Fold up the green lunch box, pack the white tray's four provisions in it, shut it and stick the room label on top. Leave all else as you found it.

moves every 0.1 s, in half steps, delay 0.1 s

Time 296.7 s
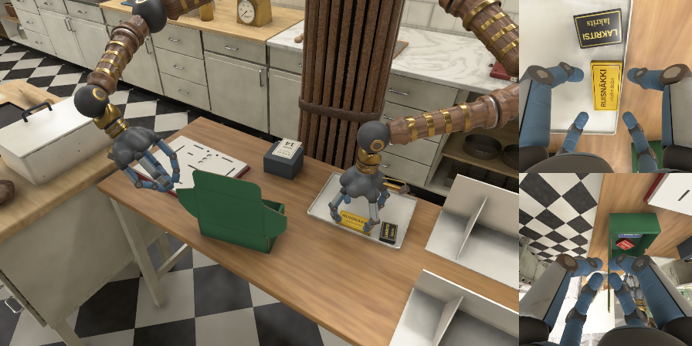C540 R430663434557579478577457546020t500480679i520500679m500519679r480500679e409584551 L568703438500600501527501404101t500560679i560500679m500440679r440500679e668601449

L506528507
L510514518
L512504521
L513500524
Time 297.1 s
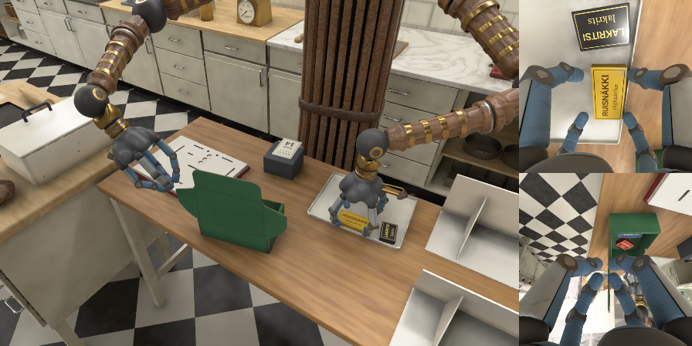C540 R430662434557579478577457546020t500480679i520500679m500519679r480500679e409584551 L569708440500600500527500404101t500560679i560500679m500440679r440500679e668605451

L512504523
L510512516
L507514510
hold
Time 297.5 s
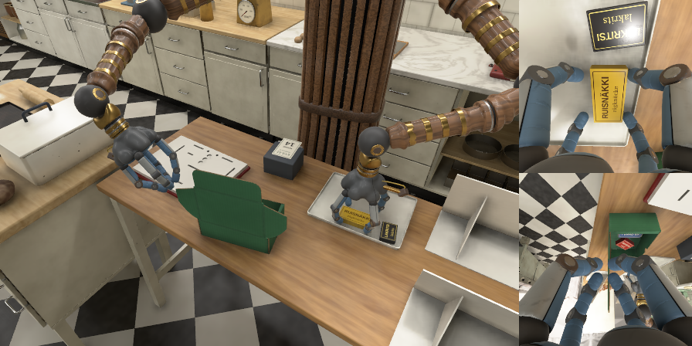C540 R430662434557579478577457546020t500480679i520500679m500519679r480500679e409584551 L571710444500600500527500404101t500560679i560500679m500440679r440500679e670606452

hold
Lt500497500i497500500m500503500r503500500
Lt500492500i491500500m500508500r508500500
Lt500488500i488500500m500512500r512500500
Lt500488500i488500500m500512500r512500500
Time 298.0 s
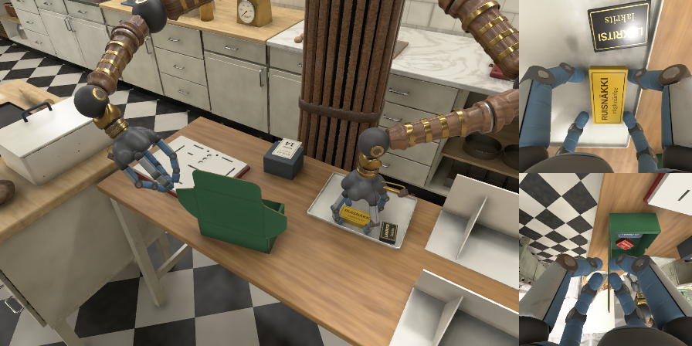C540 R430662434557579478577457546020t500480679i520500679m500519679r480500679e409584551 L571711444500600500527500404095t500557679i557500679m500443679r442500679e670606453

Lt500488500i488500500m500512500r512500500
Lt500498499i496501499m500503499r503499499
Lt500495497i490502496m499508496r508498496
Lt500492496i485503494m498514494r513498495
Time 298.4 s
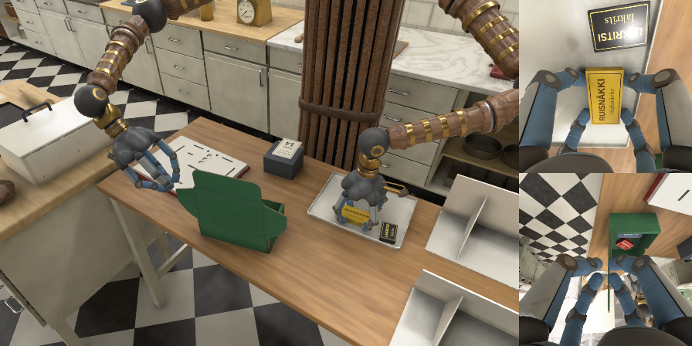C540 R430662434557579478577457546020t500480679i520500679m500519679r480500679e409584551 L571711444500600500527500404079t500549680i550498680m501450680r451501680e670606453

hold
Lt500491497i487505496m496512497r511497497
Li489507497m495510497r509494497
Li490508497
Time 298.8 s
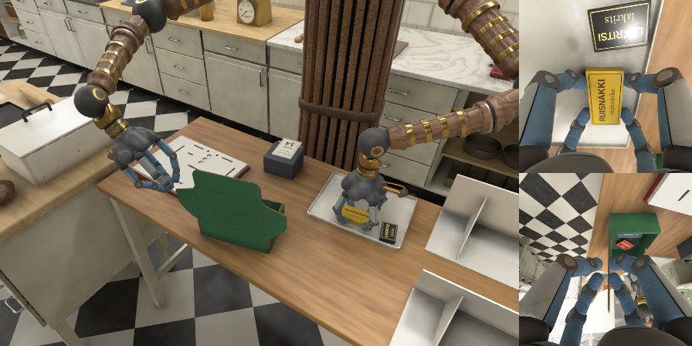C540 R430662434557579478577457546020t500480679i520500679m500519679r480500679e409584551 L571711444500600500527500404076t500549678i546496678m503453677r454503678e670606453

hold
Li490509497m494510497r509493497
hold
Li490510496m493510497r509492497
L501500503i489511496
hold
Lm492510497r509491497
hold
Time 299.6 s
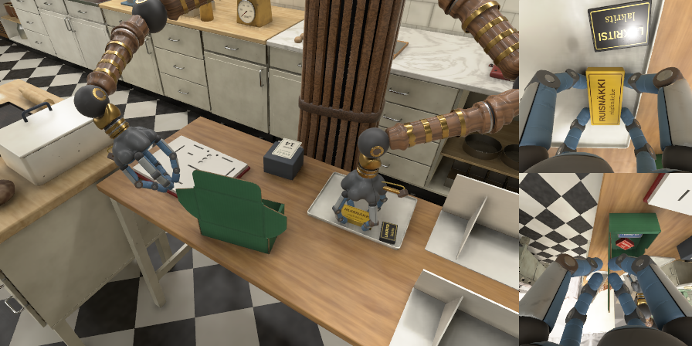C540 R430662434557579478577457546020t500480679i520500679m500519679r480500679e409584551 L571711444500600500527500404076t500549678i547497678m503453678r454503678e670606453

hold
L502476501m491510497r509490497
L502452501
L502434501500492500500
L499426502500482500500i490511497m490510497
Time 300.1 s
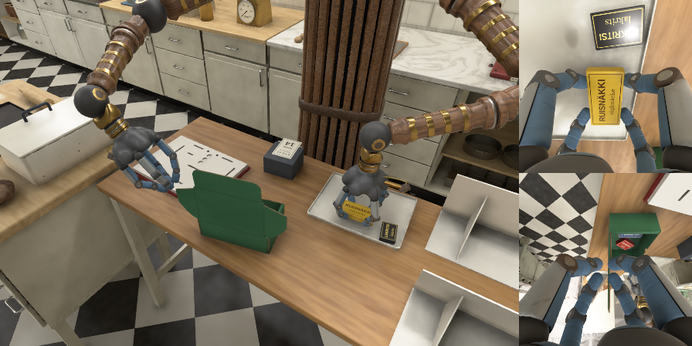C540 R430662434557579478577456546020t500480679i520500679m500519679r480500679e409584551 L571704444500600500528500404076t500549678i547497678m503453678r453502678e671604452

L488428501500474500500
L474440499500468500500
L466462498501464498500
L462482496501464498500
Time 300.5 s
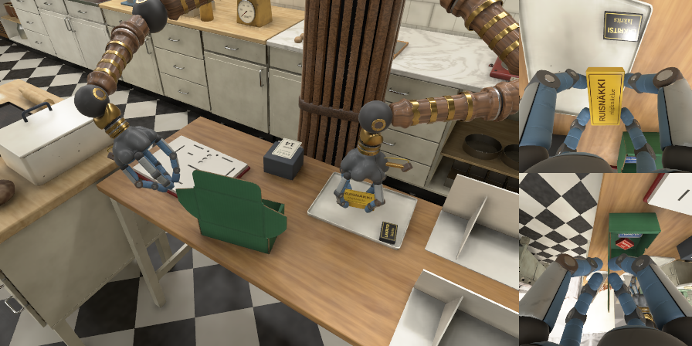C540 R430662434557579478577457546020t500480679i520500679m500519679r480500679e409584551 L567690444499600500548500412076t500549678i547497678m502453678r453502678e671601451

L459492495500464500500
L455496497500464500500
L453498497500464500500
L451500496500464500500e447524491
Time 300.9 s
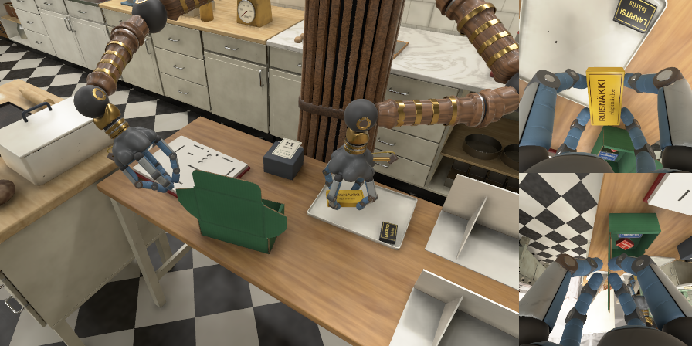C540 R430663434557579478577457546020t500480679i520500679m500519679r480500679e409584551 L558688442500600500571500429076t500549678i547497678m502453678r453502678e663607450

L449500497499464502500
L451498498497466501500
L451498496498466499500
L451500496500464500500
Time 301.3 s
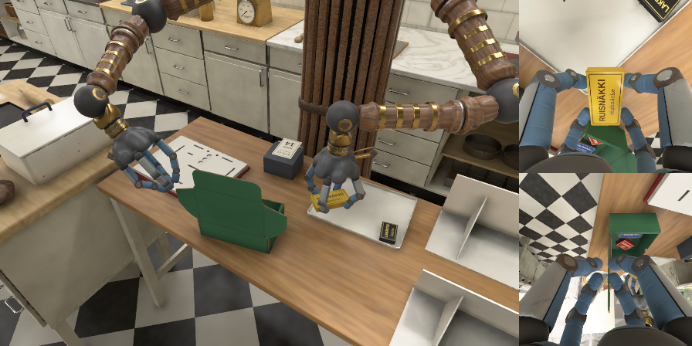C540 R430663434557579478577457546020t500480679i520500679m500519679r480500679e409584551 L546688441500600500587500451076t500549678i547497678m502453678r453502678e652613448

L451500496499464502500
L451498496499464502500
L451498496499464502500
L451500496497464501500
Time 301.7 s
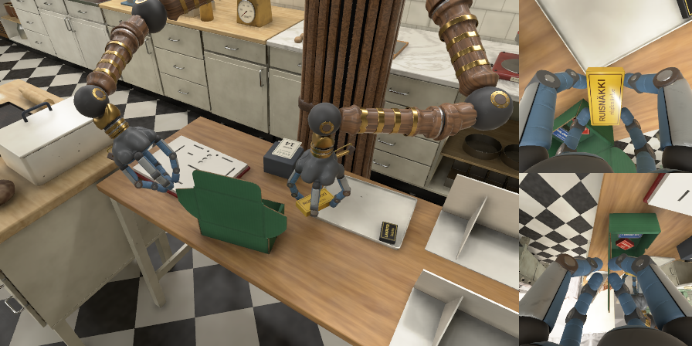C540 R430663434557579478577457546020t500480679i520500679m500519679r480500679e409584551 L535688440500600501598500478076t500549678i547497678m502453678r453502678e640618449

L451500496497464501500e444508497
L451498496499466502500
L452498494499466502500
L451498496500464500500
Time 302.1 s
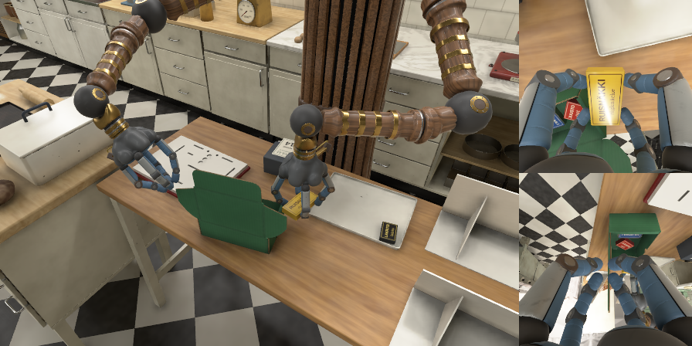C540 R430663434557579478577456546020t500480679i520500679m500519679r480500679e409584551 L523689438500600500600500505076t500549678i547497678m502453678r453502678e629621449

L452498498499464502500
L452498500499466502500
L451498502497468501500
L446500504497472501500
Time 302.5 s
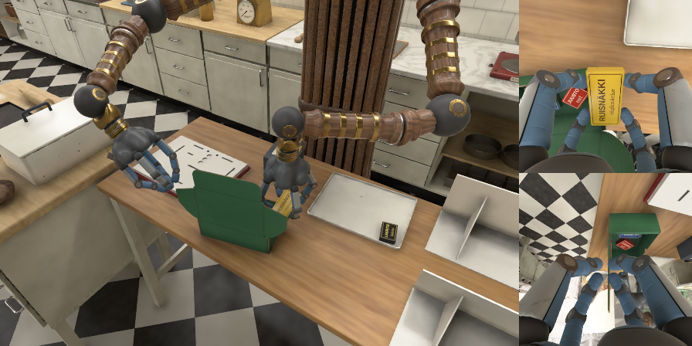C540 R430663434557579478577457546020t500480679i520500679m500519679r480500679e409584551 L512689437500600501595499532076t500549678i547497678m502453678r453502678e617623450

L431500508499484502500e428486500
L416500511e413476498
L410500514e406476504
L410500519e406478510
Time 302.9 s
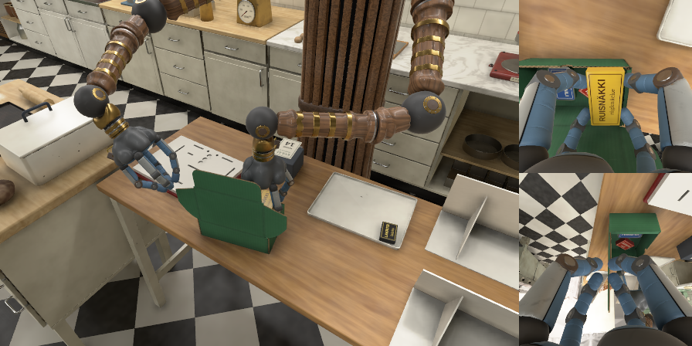C540 R430663434557579478577457546020t500480679i520500679m500519679r480500679e409583551 L495689439501600501591499542076t500549678i547497678m502453678r453502678e601621450

L412498520e408476514
L417498519e413474518
L436498515
L458498512
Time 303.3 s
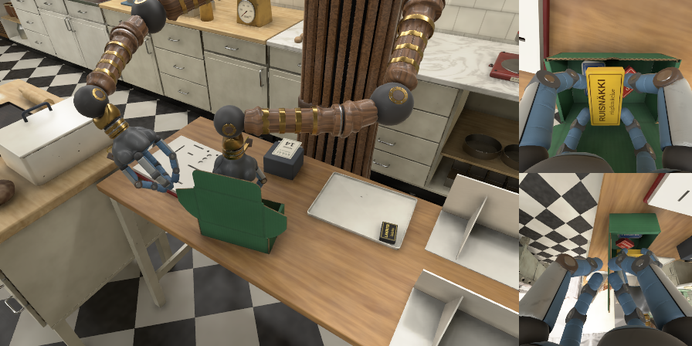C540 R430662434557579478577456546020t500480679i520500679m500519679r480500679e409584551 L476690443501600501591499542076t500549678i547497678m502453678r453502678e581615453

L480496504
L497496501
L504498500499500502500
hold
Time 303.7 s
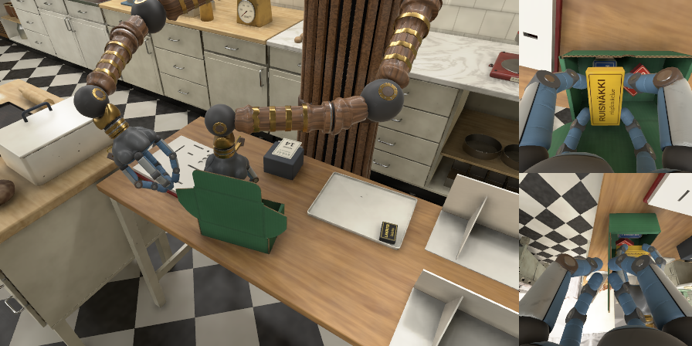C540 R430663434557579478577456546020t500480679i520500679m500519679r480500679e409583551 L471690444500600500591500542076t500549678i547497678m502453678r453502678e575614455

hold
hold
L501518498501500503500
L502538495500500504500
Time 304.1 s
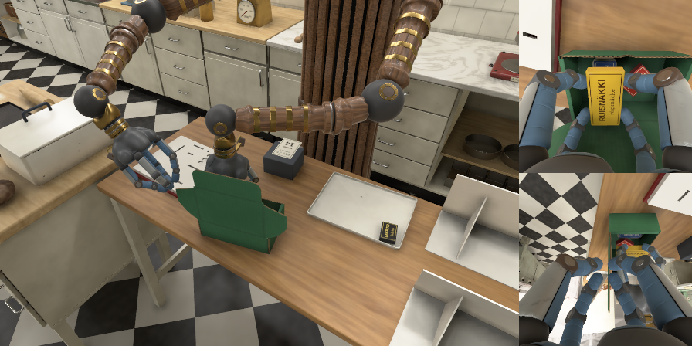C540 R430663434557579478577456546020t500480679i520500679m500519679r480500679e409583551 L471690443500600500591500542076t500549678i547497678m502453678r453502678e576614455

L502542495500500504500
L502536495
L503530499
L502526501
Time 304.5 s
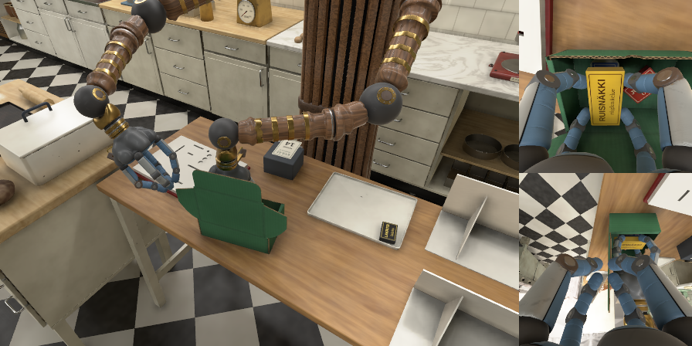C540 R430663434557579478577457546020t500480679i520500679m500519679r480500679e409583551 L471700442498600501591502542076t500549678i547497678m502453678r453502678e576617457

L502524501
L504522500
L504512500e490496502
L504504502t501493498i492508498m493508498r507493498
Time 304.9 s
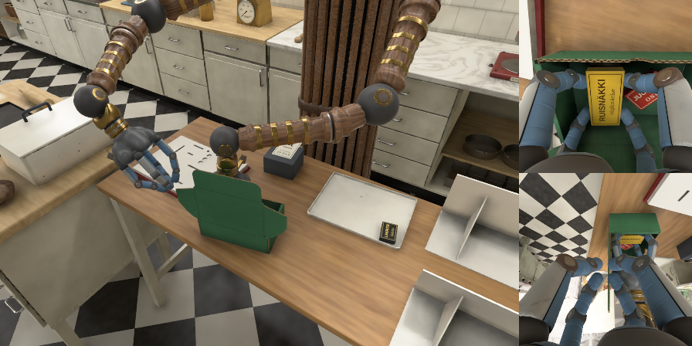C540 R430663434557579478577457546020t500480679i520500679m500519679r480500679e409583551 L471705442498600501591502542076t500549678i547497678m502453678r453502678e575619459

Lt500498499i497503499m497503499r502497499
L504498502t500501500i501500500m500499500r499500500
Lt500501500m500499500r499500500
Lt500502500i502501500m499498500r498499500
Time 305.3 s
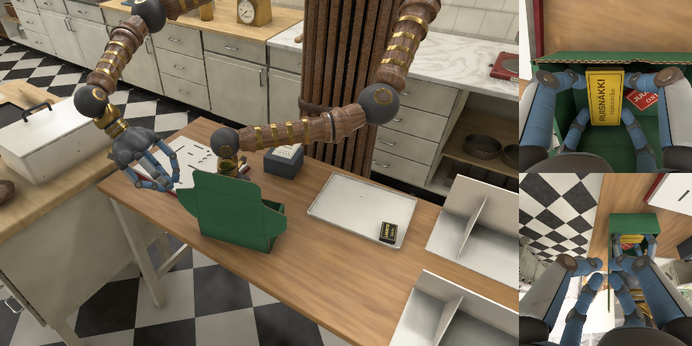C540 R430663434557579478577456546020t500480679i520500679m500519679r480500679e409583551 L471706442498600500591502542078t500550678i548496678m503452678r452504678e575619459

Lt500502500i502501500m499498500r497499500
Lt500505500i506502500m498494500r493498500
Lt500506500i507503500m498493500r492497500
Lm498494501r495498501
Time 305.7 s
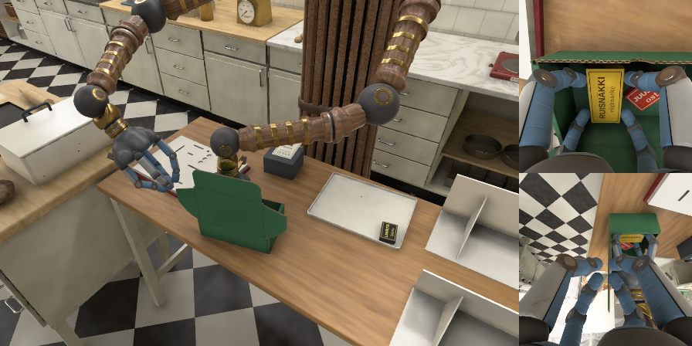C540 R430663434557579478577456546020t500480679i520500679m500519679r480500679e409583551 L471706442498600500591502542086t500554678i552497678m502448678r448502678e575619459

Lt500501501i503502501
hold
Lt500499500r500499500
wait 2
L504474502m499500500
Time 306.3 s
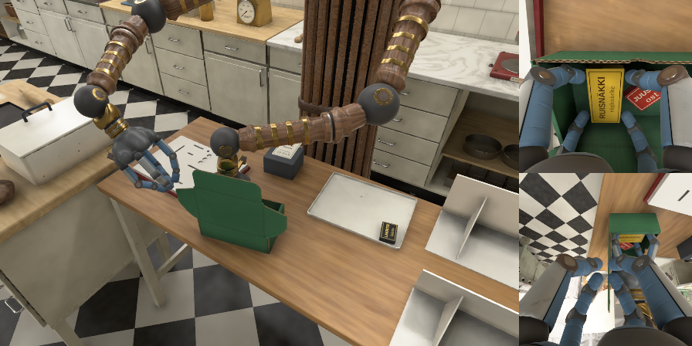C540 R430663434557579478577456546020t500480679i520500679m500519679r480500679e409583551 L471705442498600500591502542093t500556679i557500679m501443679r444500679e575619459

L505450504t500498500i497500500m499503500r503500500
L512430508t500495500i495500500m500505500r505500500
L523426508i495500500m500505500e520482476
L554446496502496501500t500496500i495500500m500505500r505500500e547494473
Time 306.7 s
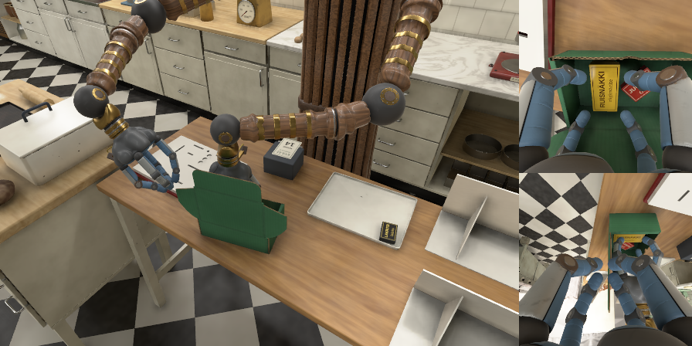C540 R430663434558579478577456546020t500480679i520500679m500519679r480500679e409583551 L472694443497600500591503542087t500553679i553500679m500446679r447500679e578617456

L588472485503492499500t500499500m500502500r502500500
L604492479503492499500t500495499i492500498m500507498r507500498
L607498478501492498500t500499500i498500500m500502500r501500500
L608502480502490496500t500496499i494500498m500507498r506500498e588522496
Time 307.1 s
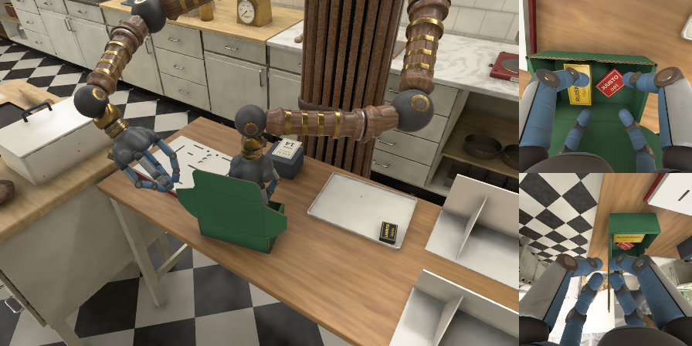C540 R430662434558579478577456546020t500480679i520500679m500519679r480500679e409583551 L491689439496600500588503547078t500549678i547500678m500452678r452500678e595620452

L607502482502490496500t500500501i502500501m500499501r498500501e587518497
L607502482501486498500e587522506
L608502485501480498500e587526515
L611504488502476496500e584526523
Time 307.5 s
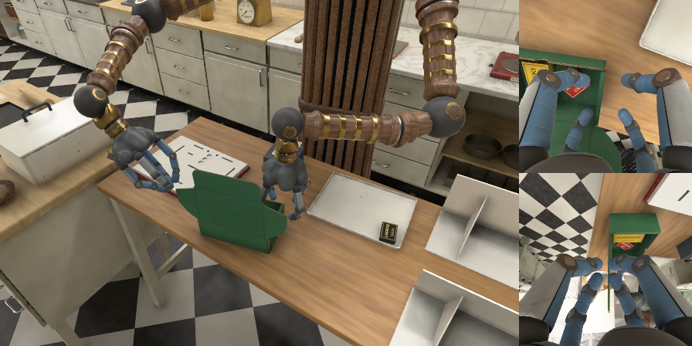C540 R430663434558579478577456546020t500480679i520500679m500519679r480500679e409584551 L510689436497600500585503553076t500548679i547500678m500453678r452500678e616626452

L611504488502476496500e581524525
L610504490502476496500e581520530
L608504489502476496500e579518533
L608506489502476496500e576518536
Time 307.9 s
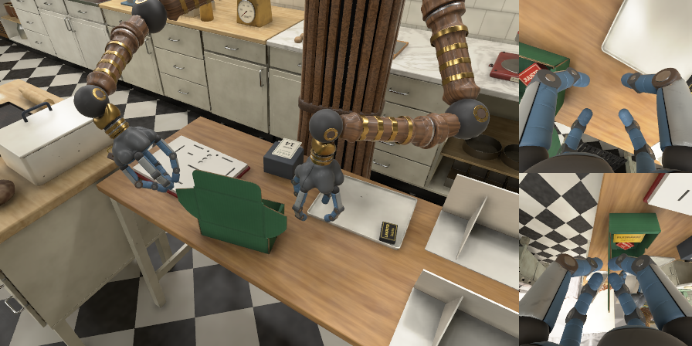C540 R430662434558579478577456546020t500480679i520500679m500519679r480500679e409584551 L537689433497600500572502569077t500548679i548500679m500452679r451500679e637632459

L609506492502476496500e574516540
L609504492501478498500e572512544
L610504490501476498500e570508545
L610506490502476496500e570502540
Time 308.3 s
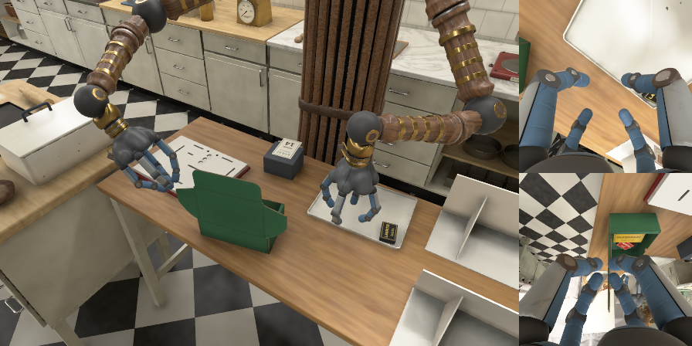C540 R430662434558579478577456546020t500480679i520500679m500519679r480500679e409584551 L560690431498600499559502581077t500548679i548500679m500452679r451500679e655636470

L608506489502476496500e577478524
L602504489501478498500e574472520
L594502492501480498500e559484531
L570502494501484498500
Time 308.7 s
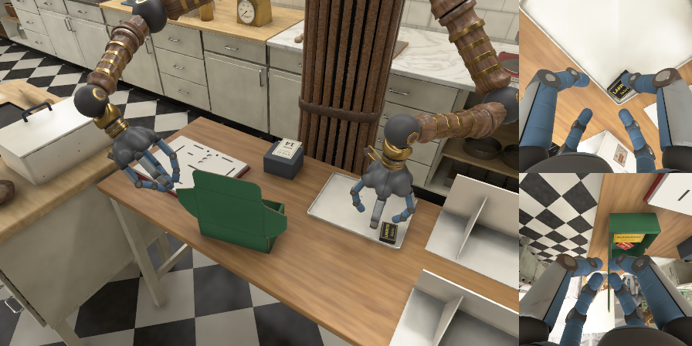C540 R430662434557579478577457546020t500480679i520500679m500519679r480500679e409584551 L583692428499600499544501590077t500548679i548500679m500452679r451500679e673634478

L545500498501490498500
L522500501
L506500501
hold
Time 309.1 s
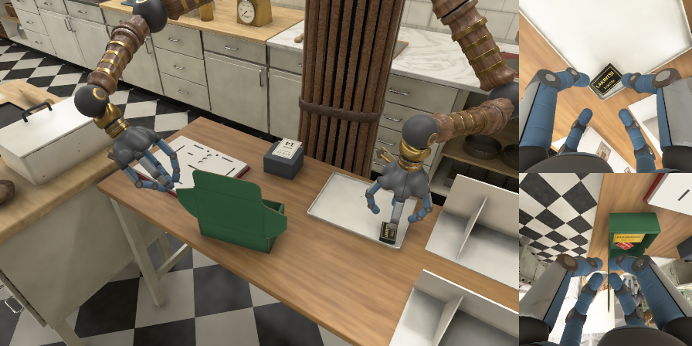C540 R430662434557579478577457546020t500480679i520500679m500519679r480500679e409584551 L591692428499600500538501593077t500548679i548500679m500452679r451500679e679633484

hold
L502516501
L502534501500498500500
L500544500
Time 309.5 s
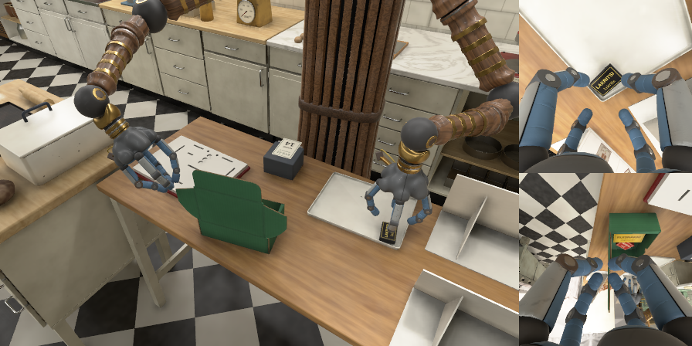C540 R430662434557579478577457546020t500480679i520500679m500519679r480500679e409584551 L591693428500600500538500592077t500548679i548500679m500452679r451500679e679634484

L501548498500498500500
L502542501
L502532501
L501526503
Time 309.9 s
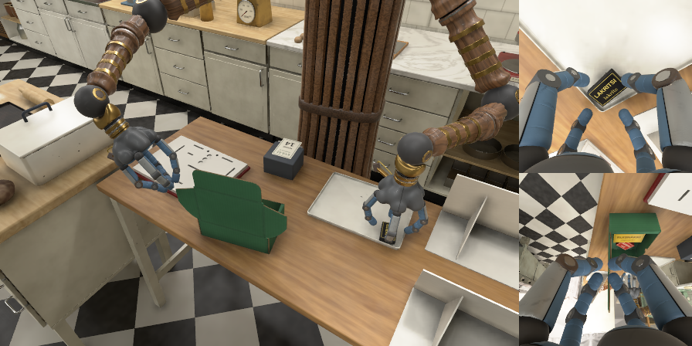C540 R430662434557579478577457546020t500480679i520500679m500519679r480500679e409584551 L591703427500600500537500593077t500548679i548500679m500452679r451500679e677636487

L503522503
L505512513
L506504525e508500506
L508500532
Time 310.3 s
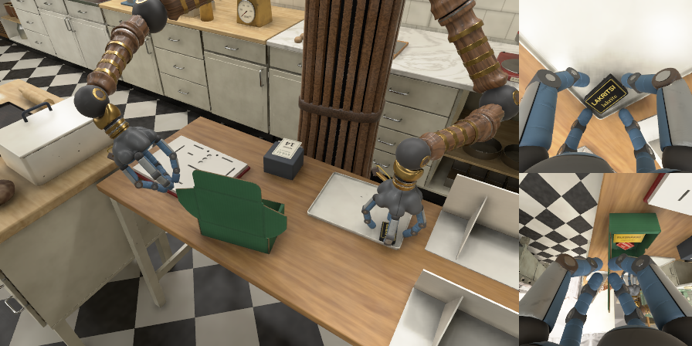C540 R430663434557579478577457546020t500480679i520500679m500519679r480500679e409584551 L592709429500600500537500593077t500548679i548500679m500452679r451500679e677638489

L506498531
L494498524
L482500516
L473500512
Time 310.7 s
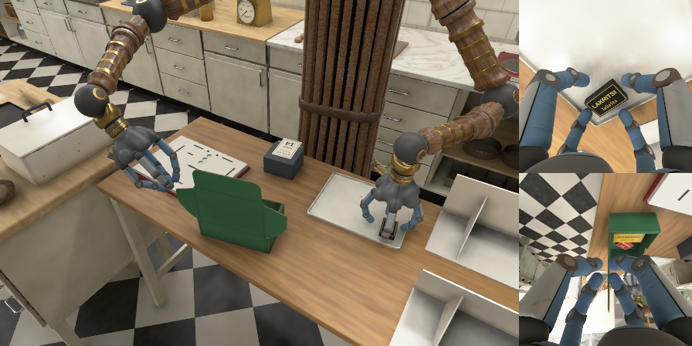C540 R430662434557579478577457546020t500480679i520500679m500519679r480500679e409584551 L591708434500600500537500593077t500548679i548500679m500452679r451500679e679638492

L473500507
L485500504
L499500502
L512500497
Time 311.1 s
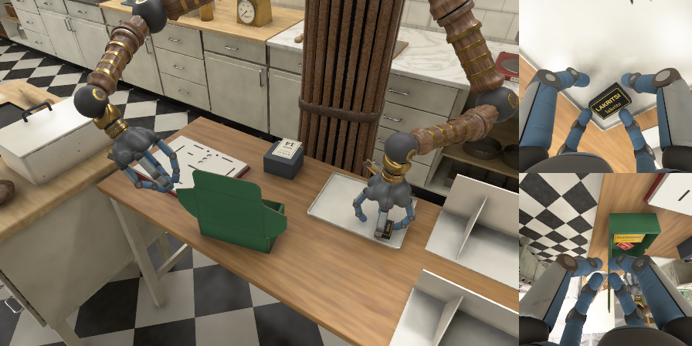C540 R430663434557579478577456546020t500480679i520500679m500519679r480500679e409584551 L586709436500600500537500593077t500548679i548500679m500452679r451500679e676640490

L520504494
L518510495
L511512496
hold
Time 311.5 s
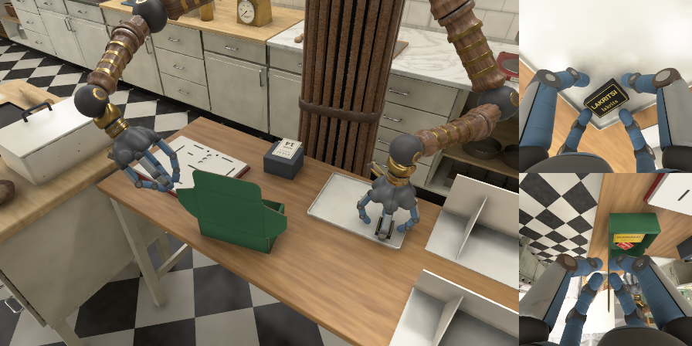C540 R430662434557579478577457546020t500480679i520500679m500519679r480500679e409584551 L590710434500600500537500593077t500548679i548500679m500452679r451500679e677639491

hold
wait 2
Lt500497500i497500500m500503500r502500500
Lt500491500i491500500m500508500r508500500
Lt500487500i488500500m500512500r511500500
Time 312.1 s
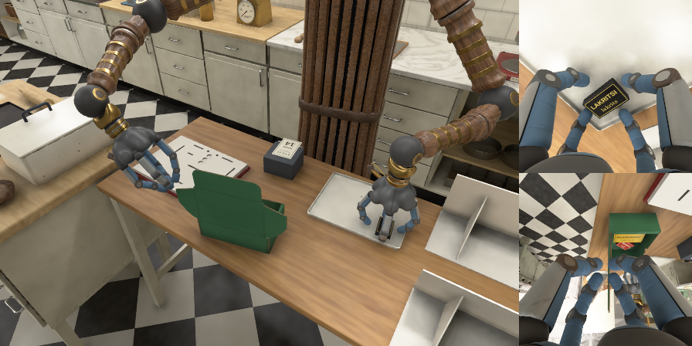C540 R430662434557579478577457546020t500480679i520500679m500519679r480500679e409584551 L590711434500600500537500593076t500548679i548500679m500452679r451500679e677639491

Lt500487500i488500500m500512500r512500500
Lt500501499i487500500m500500499r512500500
Li487500500r512500500
L502502501i488500500r512500500
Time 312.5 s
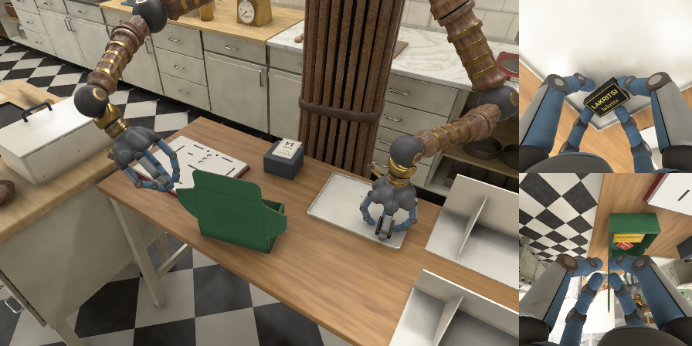C540 R430662434557579478577457546020t500480679i520500679m500519679r480500679e409584551 L590710434500600500537500593066t500541681i534500679m500456681r464500679e677639491

Lt500490498i498500498m499510498r501500498
Lt500486497i493500494m500516496r508500494
Lt500484496i488500491m500520494r513500492
Lm500520493
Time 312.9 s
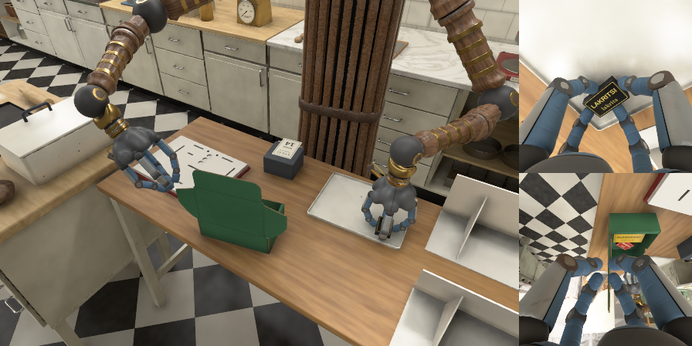C540 R430662434557579478577457546020t500480679i520500679m500519679r480500679e409584551 L590711434500600500537500593065t500541679i529500679m500456679r467500679e677639491

Li489500494
Lt500486495i490500495r512501495
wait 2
L501478503
L501454503
L502436501500504500500
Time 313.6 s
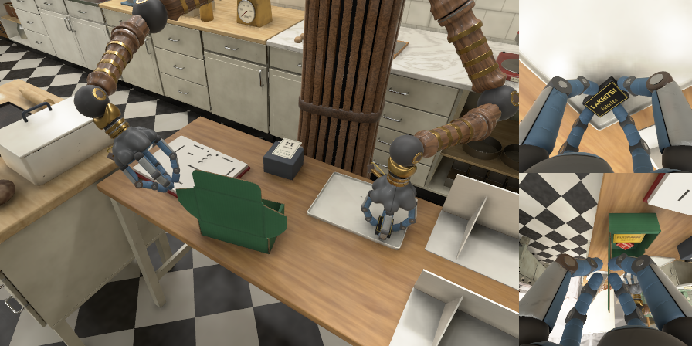C540 R430663434557579478577457546020t500480679i520500679m500519679r480500679e409584551 L590709434500600500537500593064t500540680i529500677m500456679r468500678e678639491

L497426501500508500500
L479426502500514500500t500485494i491500496m500521492r511500495
L455436502501520498500e481458426
L427460502501524498500e465448403
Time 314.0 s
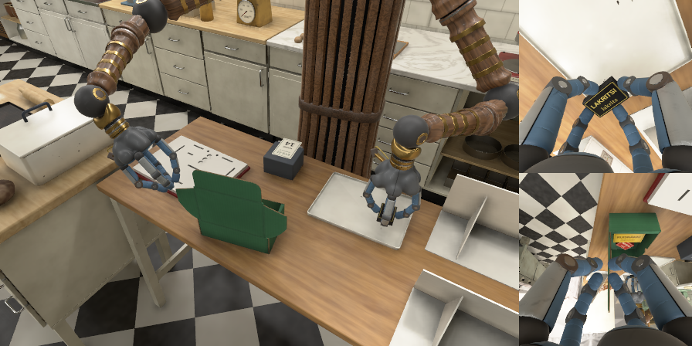C540 R430662434557579478577457546020t500480679i520500679m500519679r480500679e409584551 L588694434500600500542500591064t500540680i529500677m500456679r468500678e678636486

L407484502500526500500e438468413
L397496504502526501500e421490432
L396498506499526502500e414494442
L398498507499526502500e415492446
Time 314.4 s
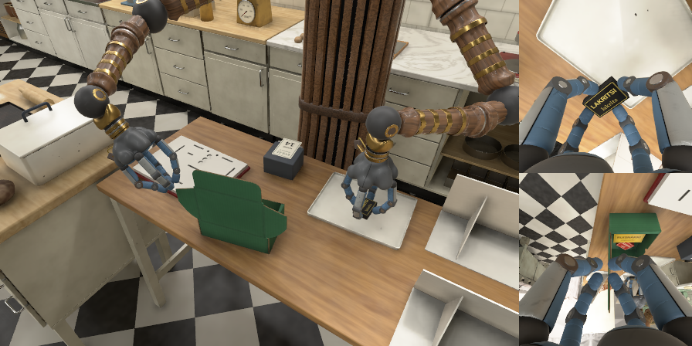C540 R430663434557579478577456546020t500480679i520500679m500519679r480500679e409584551 L568689434501600501559499581064t500540679i529500678m500456679r468499678e666628468

L401498506499524502500i492499497r510500496e412490452
L402500504499524502500e410488455
L400500503499524502500e409486459
L400500503499526502500e406482464
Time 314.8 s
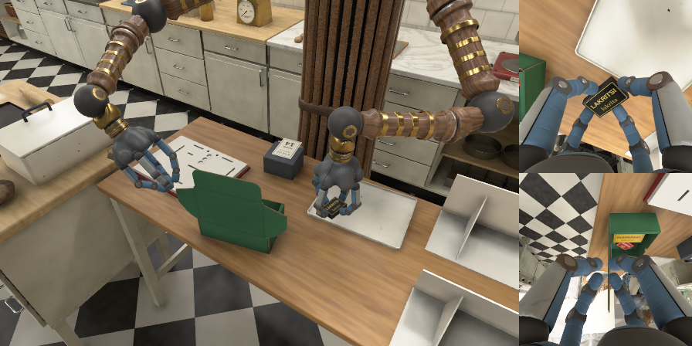C540 R430662434557579478577457546020t500480679i520500679m500519679r480500679e409584551 L546689435501600501573499568064t500540679i529499678m500456679r468499678e647626456

L400500503498526504500e407478469
L402500504498524504500e405478473
L402500504499524502500e402478478
L402500504499522502500t500484494m500522492e401476486
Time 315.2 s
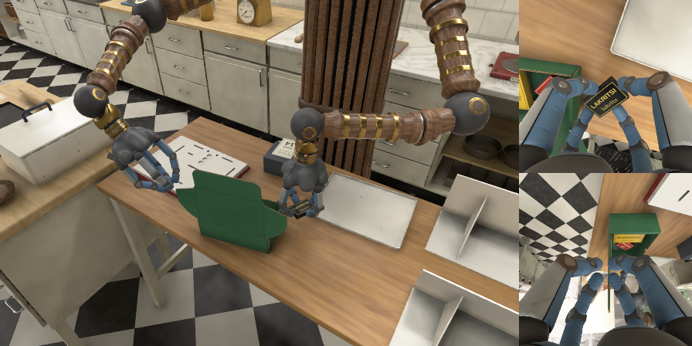C540 R430663434557579478577457546020t500480679i520500679m500519679r480500679e409584551 L523689435501600501585499553064t500540679i529499678m500456679r468499678e626621449

L404500503498516504500e405476492
L411500504498508504500
L417502504
L436502502
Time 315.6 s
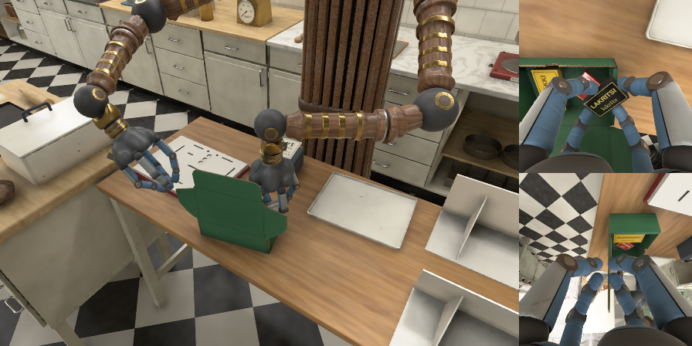C540 R430663434557579478577456546020t500480679i520500679m500519679r480500679e409584551 L501690436501600501591498542064t500540679i529499678m500456679r468499678e604616447

L456500500
L478498499
hold
hold
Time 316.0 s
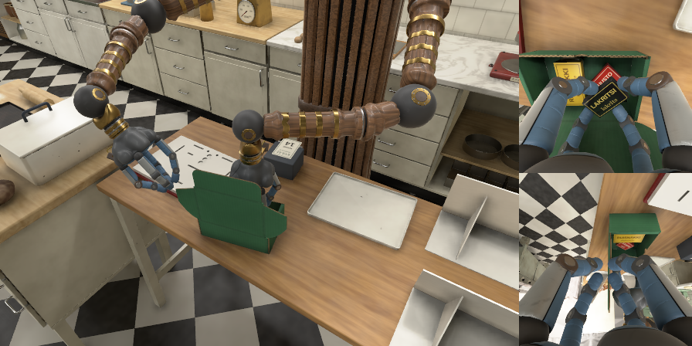C540 R430663434558579478577456546020t500480679i520500679m500519679r480500679e409583551 L489690437501600501591499542064t500540679i529499678m500456679r468499678e593614448

hold
hold
hold
L503520499
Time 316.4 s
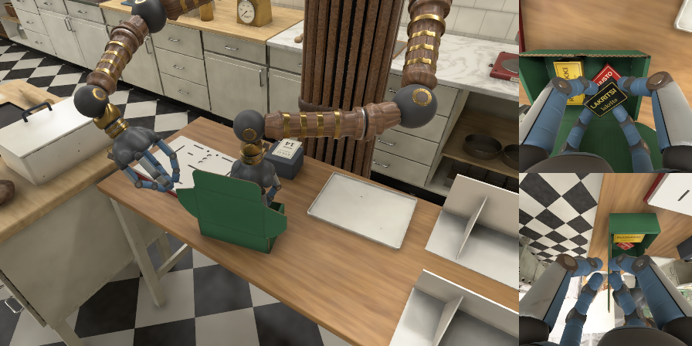C540 R430662434557579478577457546020t500480679i520500679m500519679r480500679e409584551 L489690436500600500591500542064t500540679i529499678m500456679r468499678e594615448

L502540495498502499500e486504507
L502542495
L502534496
L502532501
